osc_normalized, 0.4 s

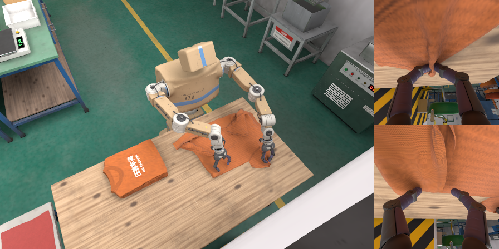R 575 -58 829, 40 9 -91, -13 99 4, 61, tips 0 -39 146, 0 38 146. L 676 237 816, 52 -3 -85, 6 100 0, 1, tips 0 1 144, 0 -16 145. Base. Camera 966 -543 2178, -49 26 -83, 46 89 1

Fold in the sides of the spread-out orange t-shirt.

[0.000, -0.001, -0.020, 0.000, 0.000, 0.000, 0.02, 0.000, 0.000, 0.000, 0.000, 0.000, 0.000, 0.000, 0.000, 0.000, 0.000, 0.000, 0.000, 1.00, 0.000, 0.000, 0.000, 0.000, 0.000, 0.000, 0.000, 0.000, 0.000]
